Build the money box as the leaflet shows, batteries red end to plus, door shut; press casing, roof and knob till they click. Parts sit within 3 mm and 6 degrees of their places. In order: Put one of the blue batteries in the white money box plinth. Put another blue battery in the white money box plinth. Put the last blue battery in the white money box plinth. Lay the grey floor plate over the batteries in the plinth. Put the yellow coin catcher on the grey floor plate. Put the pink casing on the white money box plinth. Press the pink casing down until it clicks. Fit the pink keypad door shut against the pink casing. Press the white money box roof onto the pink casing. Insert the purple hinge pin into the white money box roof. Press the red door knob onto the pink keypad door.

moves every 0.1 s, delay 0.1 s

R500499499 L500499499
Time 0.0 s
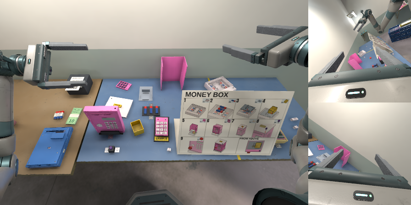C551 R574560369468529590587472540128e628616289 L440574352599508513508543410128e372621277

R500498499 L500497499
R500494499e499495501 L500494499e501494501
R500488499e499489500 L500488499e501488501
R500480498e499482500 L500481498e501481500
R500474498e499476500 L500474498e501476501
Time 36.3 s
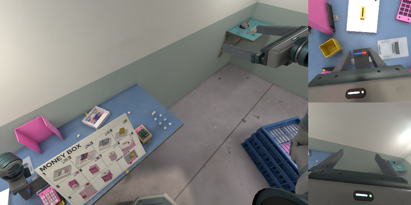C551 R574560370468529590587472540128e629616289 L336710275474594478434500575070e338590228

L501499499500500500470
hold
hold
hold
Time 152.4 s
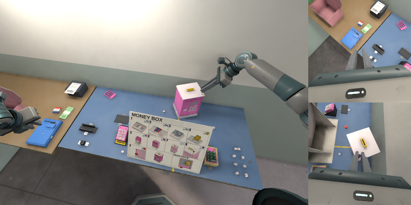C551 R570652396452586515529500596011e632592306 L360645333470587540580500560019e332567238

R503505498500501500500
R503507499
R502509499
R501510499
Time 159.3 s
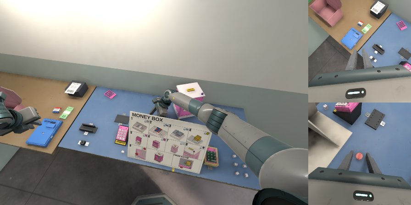C551 R491712381450586489479500598051e567621321 L361645333470587540580500560019e333567238

hold
R501499499
hold
hold
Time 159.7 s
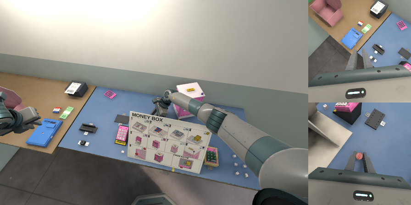C551 R491712381450586489479500598026e567621321 L361645333470587540580500560019e333567238

R501496499
R501493499
R501485499
R501478499
R502476499
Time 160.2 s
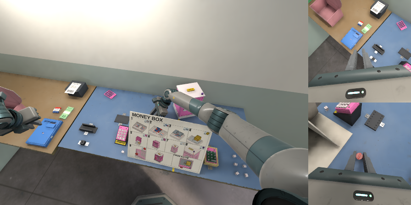C551 R491710381450586489479500598026e568621321 L361645333470587540580500560019e333567238

R501479499
R501486499
R501492499
hold
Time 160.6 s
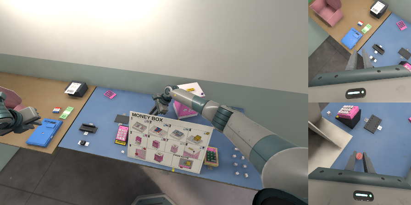C551 R491704381450586489479500598026e572619322 L361645333470587540580500560019e333567238

hold
hold
R501493499
R501484499
R501467499
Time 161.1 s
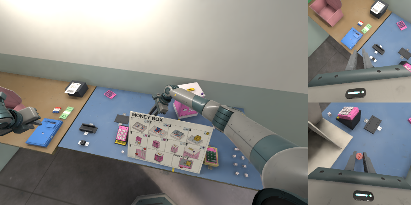C551 R491703381450586489479500598026e573619322 L361645333470587540580500560019e333567238

R501452499
R501436499
R501425498e522477511
R501419498
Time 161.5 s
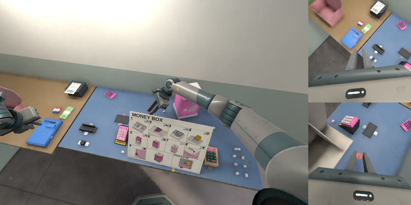C551 R491687381450586490479499598026e579614324 L361645333470587540580500560019e333567238

R501417499
R501417499
R501419499
R501426498
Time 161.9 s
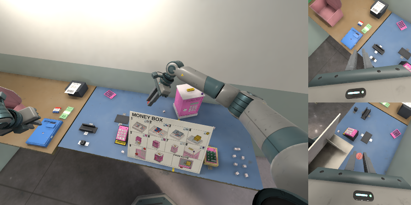C551 R491661381450586490479499598026e586605328 L361645333470587540580500560019e333567238

R501436498
R501453498
R501469499
R501484499
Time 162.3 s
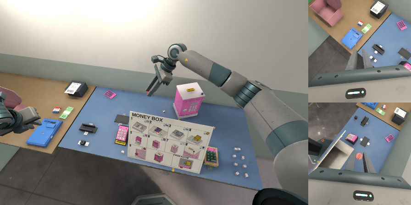C551 R491641381450586490479500598026e589596333 L361645333470587540580500560019e333567238

hold
hold
hold
B500500499
B500500490
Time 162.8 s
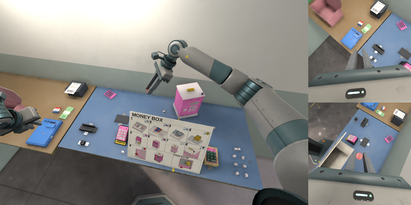C551 R491638381450586489479500598026e589594333 L361645333470587540580500560019e333567238

B500500474
R503499499 B500500456
B501499443
B501499435
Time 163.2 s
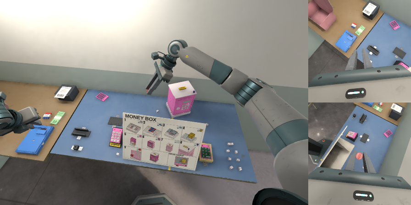C551 R491638381450586489479500598026e587594336 L361645333471587540580500560019e333567235

B501499434
B500499438
B500499450
B500500466
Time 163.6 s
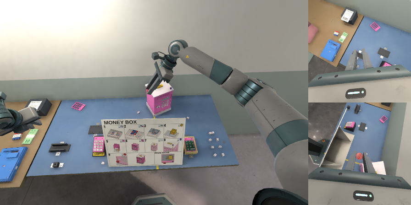C551 R491638380450586489479500598026e586594334 L360645333470587540580500560019e332567235

B500500484
hold
hold
hold
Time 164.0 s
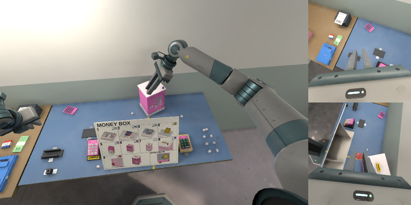C551 R491638380450586489479500598026e589594333 L360645333470587540580500560019e333567238

hold
hold
R501494500499503500500
R500489502497507501500
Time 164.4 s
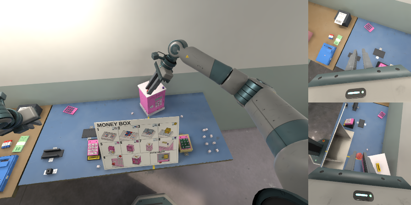C551 R491638381450586489479500598026e589594333 L361645333470587540580500560019e333567238

R500481506493515501500
R500475509489523502500
R501471511485532503500
R502471512482538505500
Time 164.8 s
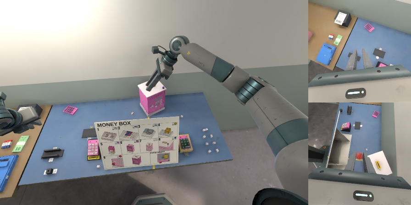C551 R490633383447585491497508600026e589592334 L361645333470587540580500560019e333567238

R504478512479542506500
R506486511477543507500
R509499509475543508500
R511509507474543508500
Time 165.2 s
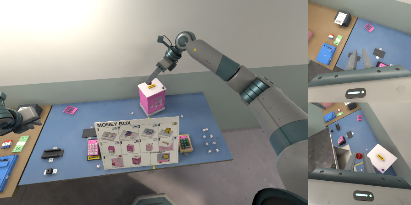C551 R491626387440580498540532586026e593592333 L361645333470587540580500560019e333567238

R513518505473542509500 L505495501
R514522504473541510500 L511491504500501500500
R514524504472541511500 L522485511499504500500
R514524503471540512500 L534482518499507500500
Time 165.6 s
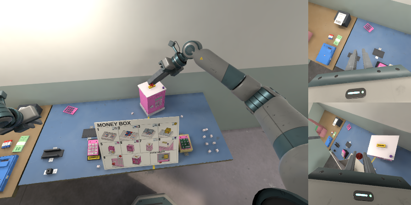C551 R495632389433574506567558546026e599598327 L362643334471587540580500559019e333567239

R514524502470539513500 L549481526498511499500
R513524500470538514500 L559483532497514499497
R513524499469537515500 L567486536497516499500
R513524497468536516500 L570490537497518499500e524525562
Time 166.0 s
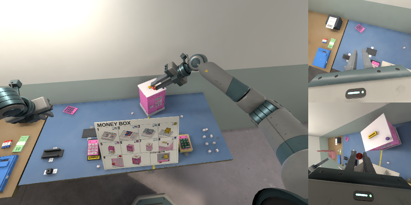C551 R499640390427567513566575492026e604607319 L377638343476588541587501549016e335573250

R512524496467535517500 L572494538498518499500e528523563
R511525494467534517500 L571497538498519499496e531521561
R510525494466533518500 L572499538499519499500e533518559
R509525494466532519500 L571501537499519499497e536516557
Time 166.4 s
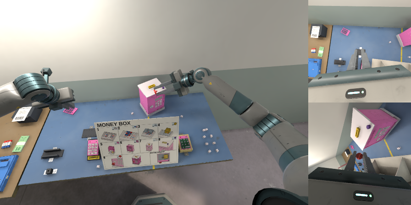C551 R502648389421558520539572442026e608616310 L400636355486590542595501530012e344581269

R507525495465531520500 L572502537500519499500e539517554
R504526496465529521500 L571503538500519499500e541515552
R501526498464528521500e489528475 L571504538501519499500
R499527499464527522500e485528476 L571505538501519499500
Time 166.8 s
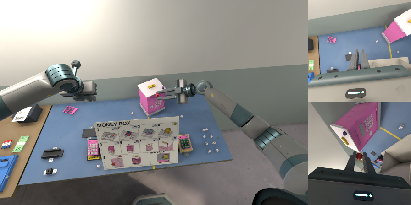C551 R504657388417549527499546411026e609624300 L423637368496590543600500509009e356586287

R496526499464526523500 L571506538502519499500
R495527499463525524500 L571508537502519499491
R494526498463524525500 L570508537503519499500
R494526497463523525500 L570510537503519499500
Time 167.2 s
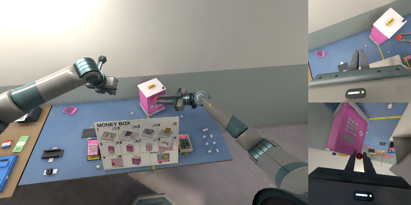C551 R503666387414540533465502406026e604633292 L446640380506590543599500487000e370590302

R494526496463521526500 L569512536503519499500
R494525496463520527500 L569515536504519499500
R493525496462518528500 L567519535504518499500
R493526495462517528500 L563524534504517499500
